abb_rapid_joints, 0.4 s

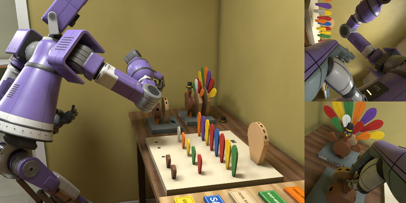R joints 71 37 -41 122 18 -111 86, 532 -188 205, 19 12 -97, 75 -66 7, 7, tips 15 35 124, 23 57 126, 6 57 125, -10 42 56. L joints -12 18 -13 110 130 -92 8, 104 34 178, -57 -44 70, -57 82 4, 96, tips 15 12 123, 21 -106 124, 4 -106 125, -13 -107 122. Torso joints 421. Base. Camera -690 -1204 583, 73 63 -27, 64 -76 -3
T_ROB_R: MoveAbsJ [70.6,36.8,-40.7,121.6,18.4,-111.0,85.5], vmax, fine, tool0;
T_ROB_R: g_MoveTo 6.9;
T_ROB_R: Set_thumb [14.6,35.3,124.2];
T_ROB_R: Set_index [23.2,57.1,125.6];
T_ROB_R: Set_middle [5.9,57.5,125.3];
T_ROB_R: Set_ring [-9.9,42.4,56.5];
T_ROB_L: MoveAbsJ [-11.5,18.0,-13.5,109.6,129.5,-91.8,7.5], vmax, fine, tool0;
T_ROB_L: g_MoveTo 96.0;
T_ROB_L: Set_thumb [15.1,12.0,123.1];
T_ROB_L: Set_index [21.1,-105.7,124.2];
T_ROB_L: Set_middle [4.0,-106.3,125.3];
T_ROB_L: Set_ring [-12.5,-106.8,121.6];
Set_torso [420.5];
Set_base [0.0,0.0,0.0];

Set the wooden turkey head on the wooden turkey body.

T_ROB_R: MoveAbsJ [69.7,36.9,-41.0,121.4,17.7,-110.2,85.8], vmax, fine, tool0;
T_ROB_R: g_MoveTo 0.0;
T_ROB_R: Set_thumb [16.9,51.5,118.6];
T_ROB_R: Set_index [21.7,48.3,122.6];
T_ROB_R: Set_middle [5.3,50.6,122.4];
T_ROB_R: Set_ring [-9.9,41.6,57.0];
